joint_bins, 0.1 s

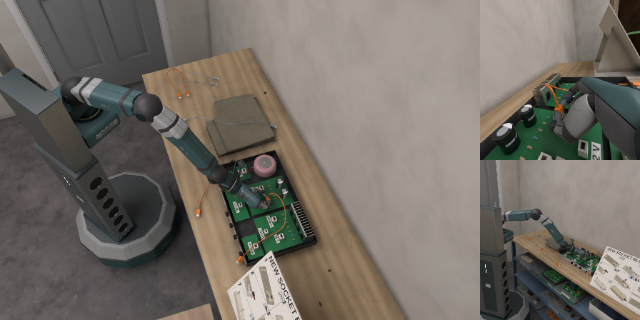R joints 79 72 70 -28 60, 247 -770 45, 63 -49 -60, -55 -83 11, 5, tips 18 33 106, 18 60 107, 7 45 62. Torso joints 649. Base. Camera -394 -1105 1410, 44 33 -83, 60 -80 0

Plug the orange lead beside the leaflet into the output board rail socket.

128 129 127 128 127 0 128 128 128 128 128 128 128 128 128 128 128 128 128
